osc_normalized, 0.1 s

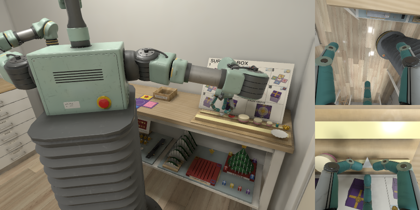R 191 -601 857, 0 1 -100, 91 42 0, 27, tips 0 -21 133, 19 11 133, -19 11 132. L 439 265 1056, 0 0 -100, 0 -100 0, 142, tips 0 82 147, 71 -41 147, -71 -41 147. Base. Camera -653 -199 1342, 89 -6 -44, -9 -99 -4

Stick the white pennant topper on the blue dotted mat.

[0.000, 0.001, -0.026, 0.000, 0.000, 0.000, 0.61, 0.000, 0.000, 0.000, 0.000, 0.000, 0.000, 0.000, 0.000, 0.000, 0.000, 0.000, 0.000, 0.000, 0.000, 0.000, -1.00, 0.000, 0.000, 0.000, 0.000, 0.000, 0.000, 0.000, 0.000, 0.000, 0.000, 0.000, 0.000]
